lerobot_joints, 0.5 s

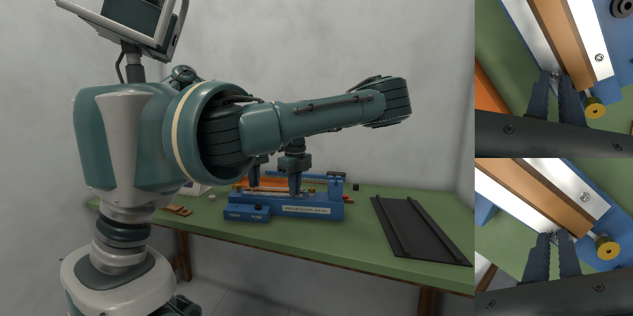R joints 100 40 -109 107 -86 76 -10, 436 -158 92, 0 0 -100, 97 -25 0, 12. L joints 119 2 -132 95 -56 52 145, 428 2 92, 0 0 -100, -97 25 0, 12. Torso joints 360. Base. Camera -244 -515 391, 73 64 -23, 65 -76 -6
{"right_j1.pos": 99.7, "right_j2.pos": 40.3, "right_j3.pos": -108.6, "right_j4.pos": 107.2, "right_j5.pos": -86.2, "right_j6.pos": 76.1, "right_j7.pos": -10.2, "right_grip.pos": 10, "left_j1.pos": 119.2, "left_j2.pos": 1.9, "left_j3.pos": -132.1, "left_j4.pos": 94.8, "left_j5.pos": -56.5, "left_j6.pos": 52.5, "left_j7.pos": 145.1, "left_grip.pos": 11, "t1.pos": 360.1, "forward.pos": 0.0, "left.pos": 0.0, "turn_left.pos": 0.0}

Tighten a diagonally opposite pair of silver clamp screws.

{"right_j1.pos": 100.6, "right_j2.pos": 39.8, "right_j3.pos": -109.8, "right_j4.pos": 108.1, "right_j5.pos": -86.1, "right_j6.pos": 75.0, "right_j7.pos": 47.6, "right_grip.pos": 6, "left_j1.pos": 112.7, "left_j2.pos": 5.8, "left_j3.pos": -124.3, "left_j4.pos": 93.2, "left_j5.pos": -65.8, "left_j6.pos": 59.6, "left_j7.pos": 92.5, "left_grip.pos": 5, "t1.pos": 360.7, "forward.pos": 0.0, "left.pos": 0.0, "turn_left.pos": 0.0}
